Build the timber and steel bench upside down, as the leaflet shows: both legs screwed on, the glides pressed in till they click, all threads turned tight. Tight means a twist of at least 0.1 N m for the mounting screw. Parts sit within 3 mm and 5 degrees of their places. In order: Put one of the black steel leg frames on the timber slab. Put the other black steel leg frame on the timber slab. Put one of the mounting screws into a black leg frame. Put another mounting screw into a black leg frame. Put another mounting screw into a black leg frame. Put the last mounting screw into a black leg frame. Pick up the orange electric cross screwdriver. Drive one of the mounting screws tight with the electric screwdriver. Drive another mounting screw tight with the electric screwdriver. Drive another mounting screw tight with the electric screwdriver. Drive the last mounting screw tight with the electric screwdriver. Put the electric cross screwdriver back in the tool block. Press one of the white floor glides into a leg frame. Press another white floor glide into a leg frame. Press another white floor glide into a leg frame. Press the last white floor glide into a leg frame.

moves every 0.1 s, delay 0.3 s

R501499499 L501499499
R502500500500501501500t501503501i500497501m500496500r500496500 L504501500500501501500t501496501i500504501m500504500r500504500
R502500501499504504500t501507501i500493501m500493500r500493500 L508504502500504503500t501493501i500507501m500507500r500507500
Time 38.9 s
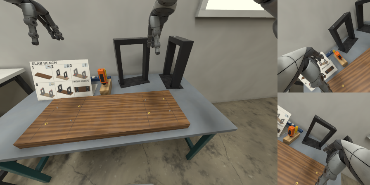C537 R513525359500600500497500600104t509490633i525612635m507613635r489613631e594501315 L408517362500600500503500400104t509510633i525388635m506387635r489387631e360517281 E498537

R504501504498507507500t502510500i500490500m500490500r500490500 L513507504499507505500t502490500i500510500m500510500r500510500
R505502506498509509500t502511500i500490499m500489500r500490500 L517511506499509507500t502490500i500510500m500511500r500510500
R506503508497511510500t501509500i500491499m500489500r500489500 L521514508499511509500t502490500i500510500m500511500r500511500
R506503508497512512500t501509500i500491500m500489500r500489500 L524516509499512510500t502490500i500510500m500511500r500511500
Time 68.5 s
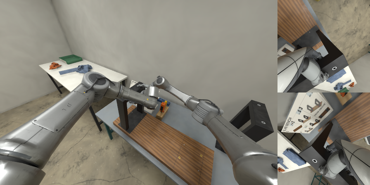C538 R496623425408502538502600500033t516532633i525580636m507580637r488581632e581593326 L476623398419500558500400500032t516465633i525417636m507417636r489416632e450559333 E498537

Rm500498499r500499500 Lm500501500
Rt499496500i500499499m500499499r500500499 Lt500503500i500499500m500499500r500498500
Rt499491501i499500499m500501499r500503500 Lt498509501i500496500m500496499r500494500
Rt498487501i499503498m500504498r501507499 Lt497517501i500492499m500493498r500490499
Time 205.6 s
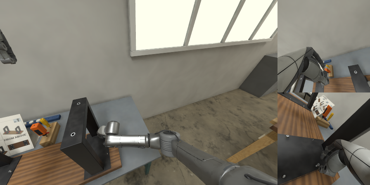C537 R431685346500599511408496539022t515532635i526570636m507570635r489544571e539626307 L394530331500600500569500427004t517464622i518434624m507453580r489456571e356507251 E498537

hold
hold
hold
Rt500498500i500502500m500499500
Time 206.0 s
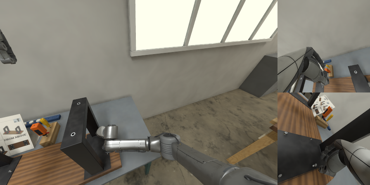C537 R431684346502598521408493539022t515532635i526570636m507570635r489544571e539628306 L394530331500600500569500427004t517464622i518434624m507453580r489456571e356507251 E498537

Rt498490501i498512502m499493496
Rt496475502i498527502m499480475
Rt495466500i495533500m499478457
Rt495468497i492529496m502487455
Rm501497475
Rm500499491
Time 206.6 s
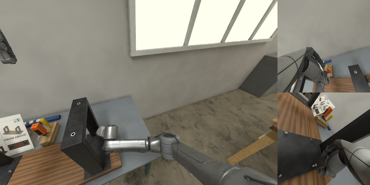C537 R431684346501598521408493538040t513515637i524590638m505554619r489544571e539628306 L394530331500600500569500427004t517464622i518434624m507453580r489456571e356507251 E498537

Rm500501495
Rm500501496
Rt500504501i499499500
R501499499t501508501i499495500
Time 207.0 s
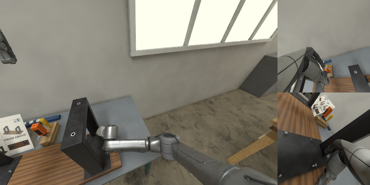C537 R431684346501598521408493538071t509490633i517608636m507546584r489544571e539628306 L394530331500600500569500427004t517464622i518434624m507453580r489456571e356507251 E498537

Rt502511501i500493500
Rt502511500i500495499
Rt501509499i500497498
Rt502509497i500496499
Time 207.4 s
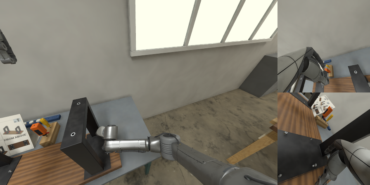C537 R431684346501598521408493538062t510496634i516602637m507547580r489544571e539628306 L394530331500600500569500427004t517464622i518434624m507453580r489456571e356507251 E498537

Rt502509493i500493496
Rt503510491i500490493
Rt503510491i500490490
Rt502510494i500491491
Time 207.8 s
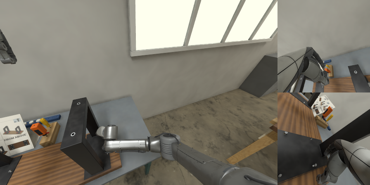C537 R431684346501598521408493538044t512511631i516594635m507547580r489544571e539628306 L394530331500600500569500427004t517464622i518434624m507453580r489456571e356507251 E498537

Rt502508497i501491495
Ri501490498
Ri501490500
Rt500502500i500495500
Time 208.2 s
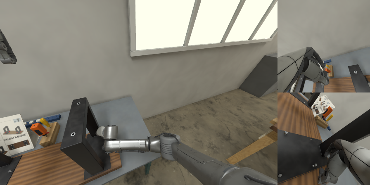C537 R431684346502598521408493538025t515523622i517581624m507547580r489544571e539628306 L394530331500600500569500427004t517464622i518434624m507453580r489456571e356507251 E498537

Rt500503500i500495500
hold
Rt500504500
Rt501504500i500499500
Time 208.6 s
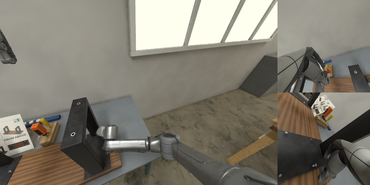C537 R431684346502598521408493538016t516527622i518571624m507547580r489544571e539628306 L394530331500600500569500427004t517464622i518434624m507453580r489456571e356507251 E498537

Rt500499500
Rt500502500i501496499m500500499r500500499
Rt500501500i500499500m500500501r500499500
Rt500501500i500499500m500500501r500499500
Rt500504499i500497499m500500498r500500498
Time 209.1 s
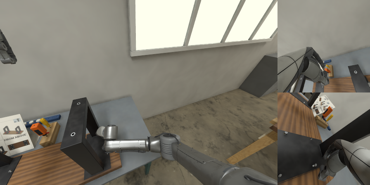C537 R431684346501598521408493538013t516529622i518569624m507547580r489544571e539628306 L394530331500600500569500427004t517464622i518434624m507453580r489456571e356507251 E498537

Rt500501500i500501500m500501500r500501500
hold
Rm500500501
hold
R501502499
R501507499
R501513499
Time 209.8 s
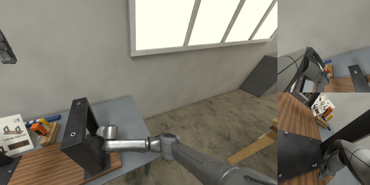C537 R431684346501598521408493538011t517532622i518570624m507547580r489544571e539628306 L394530331500600500569500427004t517464622i518434624m507453580r489456571e356507251 E498537

R502518499e497501497
R502518499e497498501
R501514500e497497502
R501509499e497498501
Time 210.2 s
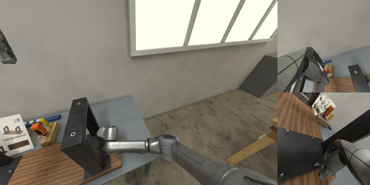C537 R431689346502598521408493538011t517532622i518570624m507547580r489544571e538629304 L394530331500600500569500427004t517464622i518434624m507453580r489456571e356507251 E498537

R501506499e498499500
R501503499
hold
hold
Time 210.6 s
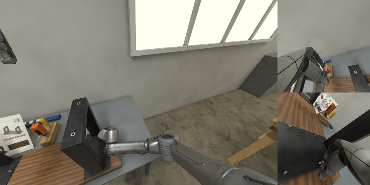C537 R431695346502598522408493538011t517532622i518570624m507547580r489544571e537628304 L394530331500600500569500427004t517464622i518434624m507453580r489456571e356507251 E498537

hold
Rt500502500i500497500
Rt500504500i500495500
hold
Rt501504500i501495500
Rt501504500i501495500
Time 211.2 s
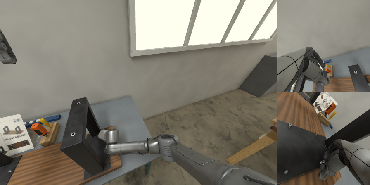C537 R431695346501598521408493538008t517533622i518567624m507547580r489544571e537628304 L394530331500600500569500427004t517464622i518434624m507453580r489456571e356507251 E498537

Rt501504500i501495500
Rt500504500i500495500
Rt500501500i500499499
Rt500503499i500496497m500500498r500500498
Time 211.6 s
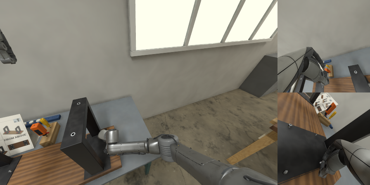C537 R431695346501598521408493538001t518538622i519562624m507547580r489544571e537628304 L394530331500600500569500427004t517464622i518434624m507453580r489456571e356507251 E498537

Ri501495497m500500496r500500497
Rt500505499r500500497
R501498499t500505499m500500497r500500497
R501496499m500500497r500500497
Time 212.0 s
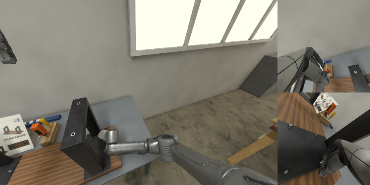C537 R431695346502598521408493538000t518538622i519561623m507547578r489544569e537628304 L394530331500600500569500427004t517464622i518434624m507453580r489456571e356507251 E498537

R501495499t500504498m500500497r500500497
R501493499t500504498m500500497r500500497
R501491500t500504498m500500497r500501497
R501489500
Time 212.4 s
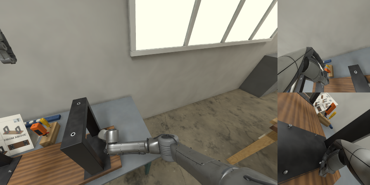C537 R431694346501598521408493538000t518539622i519561623m507547574r489544566e537628305 L394530331500600500569500427004t517464622i518434624m507453580r489456571e356507251 E498537

R501486499t500504499m500501498r500501498
R501485499
R501487499
R501492499
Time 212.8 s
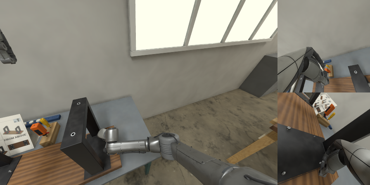C537 R431689346501598521408493538000t518539622i519561623m507547571r489545563e539627306 L394530331500600500569500427004t517464622i518434624m507453580r489456571e356507251 E498537

R501496499
hold
hold
R499503502
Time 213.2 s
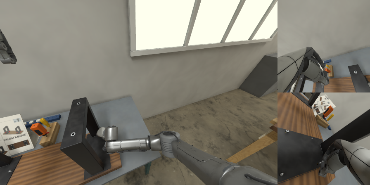C537 R431686346501598521408493538000t518539622i519561623m507548570r489545562e539626308 L394530331500600500569500427004t517464622i518434624m507453580r489456571e356507251 E498537

R497507506
R496510507
R497511506e491495502
R499511503e493493504
R500509501e495494504
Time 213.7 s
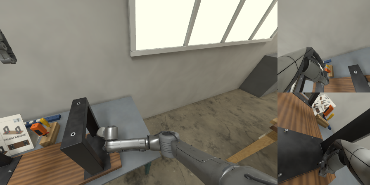C537 R430688348502598521408493538000t518539622i519561623m507548570r489545562e537626307 L394530331500600500569500427004t517464622i518434624m507453580r489456571e356507251 E498537

R500506500e495495503
R500504501e496495503
R500503501e496495503
R500502501e496495504
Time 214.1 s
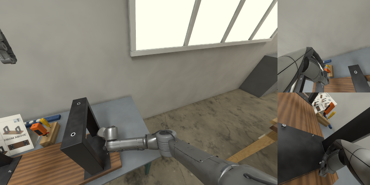C537 R429693349502598521408493538000t518539622i519561623m507548570r489545562e535624309 L394530331500600500569500427004t517464622i518434624m507453580r489456571e356507251 E498537

R500502501e496494504
R501502500e497495503
R502502499e497495503
R501502499e497495503
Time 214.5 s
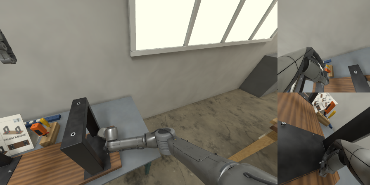C537 R429695350501598521408493538000t518539622i519561623m507548570r489545562e534621310 L394530331500600500569500427004t517464622i518434624m507453580r489456571e356507251 E498537

R501502499e497495503
Re497495503
hold
hold
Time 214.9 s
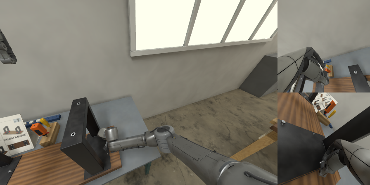C537 R429696350501598522408493538000t518539622i519561623m507548570r489545562e533620312 L394530331500600500569500427004t517464622i518434624m507453580r489456571e356507251 E498537

R501500499t500504499i500497499r500501500
Rt500501500m500500501r500500501
Rt499500500i500499500m500500502r500500502
Rt500499501i500501501m500499510r500498509
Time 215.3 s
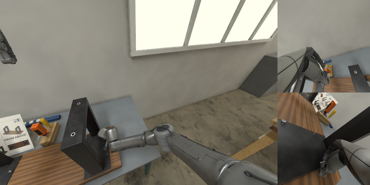C537 R429697350502598521408493538000t518541621i520558622m507548570r489545562e533619312 L394530331500600500569500427004t517464622i518434624m507453580r489456571e356507251 E498537

R501497500t500503501i500498501e498496503
Ri500497501e498494504
R501498499t500504501r500500502
Rt500502499i500498499
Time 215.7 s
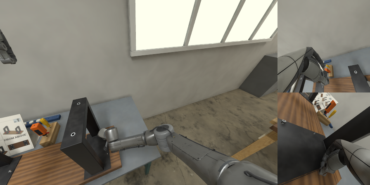C537 R429697350501598521408493538000t518541622i520558623m507547576r489544567e533619313 L394530331500600500569500427004t517464622i518434624m507453580r489456571e356507251 E498537

Rt501504498i501496498m500500498r500500498
R501498499m500500497r500500497
R501496500m500500496r500500497
R501494500t500504499m500500497r500500497
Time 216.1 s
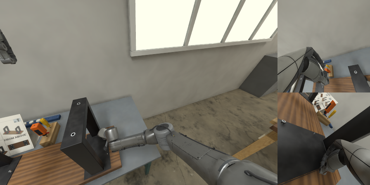C537 R429696350502598521408493538000t519544622i520557624m507547579r489544571e533618313 L394530331500600500569500427004t517464622i518434624m507453580r489456571e356507251 E498537

R501492499m500500497r500501497
R501490499
R501487499t500503499
R501485499i500497499
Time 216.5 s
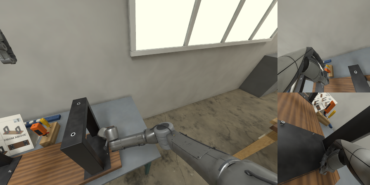C537 R429695350501598521408493538000t519544622i520556624m507547575r489544566e534617314 L394530331500600500569500427004t517464622i518434624m507453580r489456571e356507251 E498537

R501484499
R501484499
R501485499
R501489500i501498498
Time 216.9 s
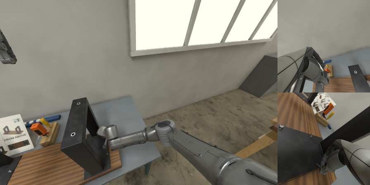C537 R429689350501598522408493539000t519544622i519556624m507547574r489545565e535615317 L394530331500600500569500427004t517464622i518434624m507453580r489456571e356507251 E498537

R501492499t501502499
R501495499
hold
hold
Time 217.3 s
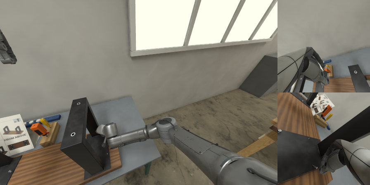C537 R429684350501598521408493538000t519544622i520557624m507547574r489545565e536612319 L394530331500600500569500427004t517464622i518434624m507453580r489456571e356507251 E498537

R507493501 L500502500t500501500i500500499
R514487504500501500500 L498506501500499500500t500502500i500498499
R522480508e522487513 L497510502500498500500
R529475510499502501500e528483516 L496513503500497500500
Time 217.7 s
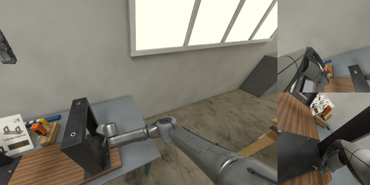C537 R430683351502598521408493538000t519544622i520557623m507547574r489545565e538612320 L394531331500600500569500427004t517464622i518434624m507453580r489456571e356507251 E498537

R534470511499503501500e534480517 L495516504500497500500
R537466512499503501500 L494518504501497500500
R538464512499503500500 L492520504501497500500
R537464511499503500500 L492520504500497500500
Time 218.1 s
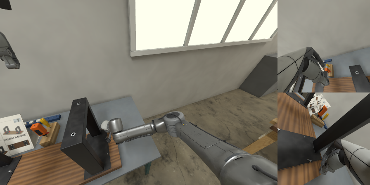C537 R441673355501598521409492541000t519544622i520557623m507547574r489545565e550606325 L391537333500600500571500430007t517466622i518432623m507453580r489456571e355509251 E498537

R537463510499503500500i500498499 L492521504500496501500
R537463509498504500500e534470509 L493521505500496501500
R536461508498504500500e532468508 L493522504500496500500
R536461507499505500500t500501499e532470505 L492523504501496500500
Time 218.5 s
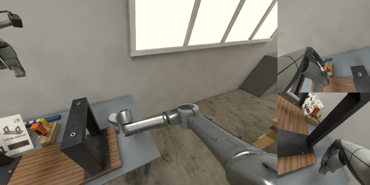C537 R457658360501598520411491545000t519544622i520557623m507547574r489545565e567596330 L387546335500600500575500434007t517466622i518432623m507453580r489456571e354512251 E498537

R535461506499505500500e532470503 L492523504501496500500
R535460505498505500500 L492523504500496500500
R535459504498506501500 L492524504500496500500
R534459503498507501500 L492525505501496500500
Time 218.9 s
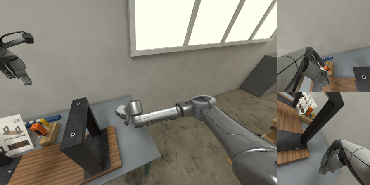C537 R472642363501598519415491551000t519543622i520557623m507547574r489545565e581584332 L383556338500600500579500438007t517466622i518432623m507453580r489456571e353514251 E498537

R534458502498507500500 L492526504501496500500
R533458500498507500500t500502499e527466494 L492526504500496500500
R533457499499507500500e527465492 L492527504500496500500
R532458499499507500500e524465491 L492527504500496501500
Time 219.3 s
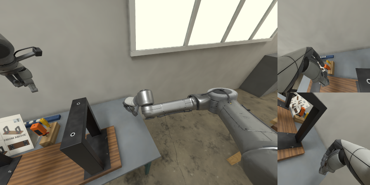C537 R486625364501599516420491559000t518543622i520557623m507547574r489545565e594572330 L379567340500600500582500443007t517466622i518432623m507453580r489456571e352516252 E498537

R529462498498507500500 L492524503501496501500
R524467498498506500500 L494519503501497500500
R518476497499505500500 L496515502500498500500
R512483498 L497509501500498500500
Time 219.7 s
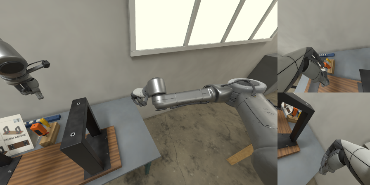C537 R499608364502599515426492567000t519543621i520557623m507547574r489545565e605558326 L375579342500600500585500448007t517466622i518432623m507453580r489456571e352517255 E498537

R507492499 L499504500
Rt500502500
hold
R501499499500501500500
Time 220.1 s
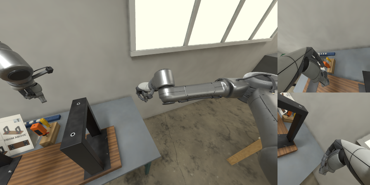C537 R504600364502599514429492570000t519543621i520557623m507547574r489545565e609552323 L374584343500600500587500450007t517466622i518432623m507453580r489456571e352518256 E498537

hold
hold
hold
B500495500
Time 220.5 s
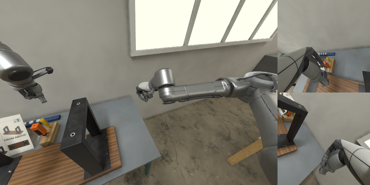C537 R504600364503599513430492571000t518543622i520557623m507547574r489545565e609552324 L374584343500600500587500450007t517466622i518432623m507453580r489456571e352518256 E498537

B499486501
B498476502
B497466502
B497457503
Rt500503499 B497450504
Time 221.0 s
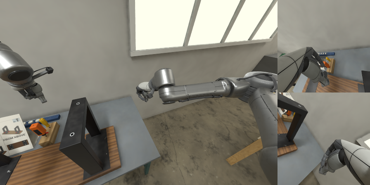C537 R505600363503599513430493571000t518543622i520557623m507547574r489545565e613552323 L374585343500600500587499450007t517466622i518432623m507453580r489456571e355518256 E498537

B496444504
B495438504
B495434504
B496431505
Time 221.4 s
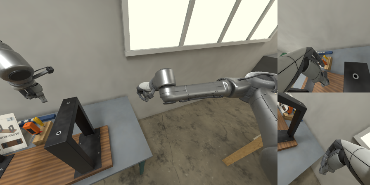C537 R505600364503599514430492571000t519544622i520557623m507547574r489545565e613552323 L374584344500600500587500450007t517466622i518432623m507453580r489456571e355518256 E498537

B496430505
B495431504
Rt500502499 B495434504
B496437504
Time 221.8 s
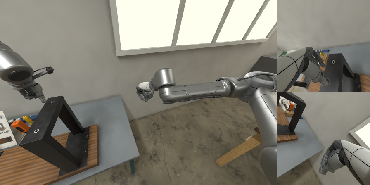C537 R505600364503599514430492571000t519544622i520557623m507547574r489545565e613552324 L374584343500600500587500450007t517466622i518432623m507453580r489456571e356518256 E498537

B496442504
B496448504
B497456503
B498465502
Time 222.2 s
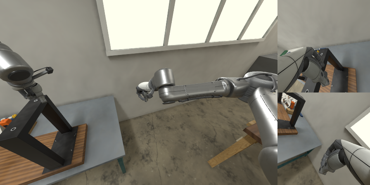C537 R504600364503599514430492571000t519544622i520557623m507547574r489545565e611552324 L373584343500600500587500450007t517466622i518432623m507453580r489456571e354518256 E498537

B498474502
B499484501
hold
hold
